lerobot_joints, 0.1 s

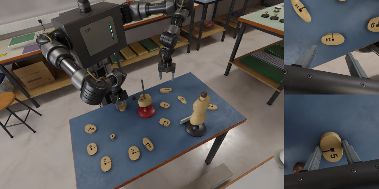R joints 77 4 -123 121 -67 -28 48, 295 -87 13, 0 0 -100, -39 -92 0, 52. L joints 100 32 -125 120 -60 -7 -67, 431 241 122, 0 0 -100, -87 -50 0, 73. Torso joints 764. Base. Camera 950 -408 809, -56 44 -71, 70 71 -11
{"right_j1.pos": 76.5, "right_j2.pos": 3.8, "right_j3.pos": -122.7, "right_j4.pos": 120.9, "right_j5.pos": -66.7, "right_j6.pos": -28.3, "right_j7.pos": 48.1, "right_grip.pos": 47, "left_j1.pos": 99.5, "left_j2.pos": 32.3, "left_j3.pos": -124.9, "left_j4.pos": 120.3, "left_j5.pos": -59.8, "left_j6.pos": -7.3, "left_j7.pos": -66.6, "left_grip.pos": 66, "t1.pos": 763.6, "forward.pos": 0.0, "left.pos": 0.0, "turn_left.pos": 0.0}

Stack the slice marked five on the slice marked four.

{"right_j1.pos": 76.7, "right_j2.pos": 3.8, "right_j3.pos": -122.7, "right_j4.pos": 121.1, "right_j5.pos": -66.8, "right_j6.pos": -28.2, "right_j7.pos": 48.4, "right_grip.pos": 44, "left_j1.pos": 99.5, "left_j2.pos": 32.3, "left_j3.pos": -124.9, "left_j4.pos": 120.2, "left_j5.pos": -59.8, "left_j6.pos": -7.3, "left_j7.pos": -66.6, "left_grip.pos": 66, "t1.pos": 763.7, "forward.pos": -0.3, "left.pos": 0.0, "turn_left.pos": 0.0}
